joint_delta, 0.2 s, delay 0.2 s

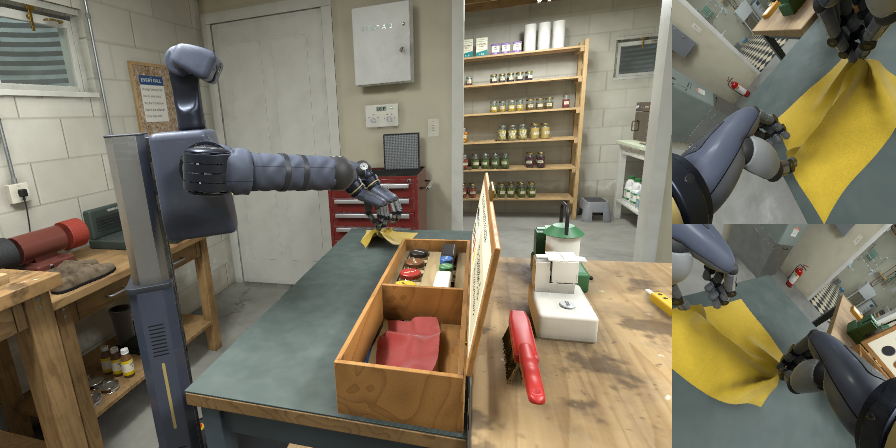R joints 82 -7 -95 64 -134 88 -82, 614 93 58, 3 -1 -100, 92 -39 3, 0, tips 13 48 121, 18 55 125, 2 57 125, -13 51 122, -28 53 110. L joints 74 29 -72 41 102 -58 -51, 719 231 33, 2 -2 -100, -60 80 -3, 30, tips 15 -24 124, 21 -69 125, 4 -70 125, -13 -70 122, -28 -72 109. Torso joints 714. Base. Camera 40 -1208 432, 30 92 -25, 94 -33 -7

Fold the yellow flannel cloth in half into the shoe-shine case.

Rt507524487i502483492m502491496r500500500l500501500 L488487506478503500480501t500500500i500499501m500501500r500500500l500500500 B500500500
